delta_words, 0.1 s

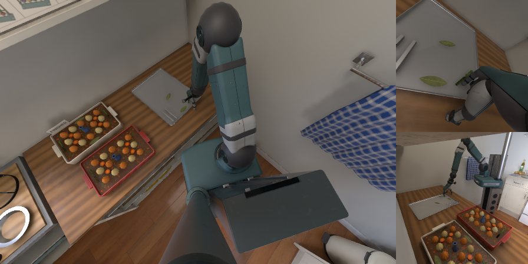R -38 760 502, 8 98 -20, -36 21 91, 50, tips 15 2 124, 15 92 125, 6 44 74. Base. Camera 790, 0 93 36, 100 0 0

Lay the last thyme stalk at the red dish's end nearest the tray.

R left 3 up 4 near 1 tipaway 0 open 5t500495500i500505500m500500499 B500500500
